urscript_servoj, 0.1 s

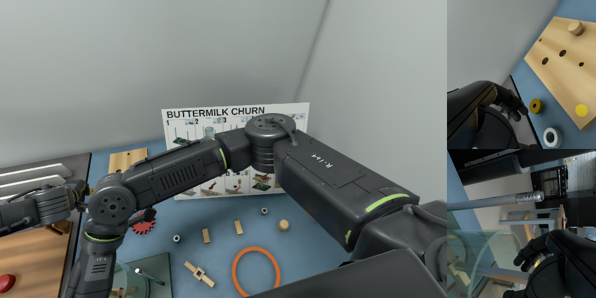R joints 69 -2 -94 101 104 -53 -102, 226 214 183, 2 60 -80, -100 0 -2, 31, tips 12 17 105, 20 61 105, 6 61 105, -8 34 55, -18 33 50. L joints 81 62 -121 111 20 -55 83, 488 319 68, 1 23 -97, -100 -3 -2, 39, tips 13 -13 104, 20 -65 106, 5 -65 105, -8 -34 56, -18 -33 50. Torso joints 774. Base. Camera 127 -17 657, 60 -16 -79, -25 -97 0
servoj([1.2113, -0.0272, -1.6468, 1.7597, 1.8149, -0.9324, -1.7763]) # right
rq_move(155) # right
set_thumb([0.012, 0.017, 0.105]) # right
set_index([0.020, 0.061, 0.105]) # right
set_middle([0.006, 0.061, 0.105]) # right
set_ring([-0.008, 0.034, 0.055]) # right
set_little([-0.018, 0.033, 0.050]) # right
servoj([1.4129, 1.0790, -2.1091, 1.9337, 0.3544, -0.9637, 1.4422]) # left
rq_move(132) # left
set_thumb([0.013, -0.013, 0.104]) # left
set_index([0.020, -0.065, 0.106]) # left
set_middle([0.005, -0.065, 0.105]) # left
set_ring([-0.008, -0.034, 0.056]) # left
set_little([-0.018, -0.033, 0.050]) # left
set_torso([0.774])
set_base([0.000, 0.000, 0.0000])

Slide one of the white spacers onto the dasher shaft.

set_thumb([0.013, 0.017, 0.105]) # right
set_index([0.020, 0.062, 0.105]) # right
set_ring([-0.008, 0.034, 0.056]) # right
set_little([-0.018, 0.032, 0.049]) # right
servoj([1.3809, 1.0532, -2.1089, 1.8970, 0.3469, -0.9788, 1.4676]) # left
rq_move(130) # left
set_thumb([0.013, -0.013, 0.105]) # left
set_ring([-0.008, -0.034, 0.055]) # left
set_little([-0.018, -0.032, 0.050]) # left
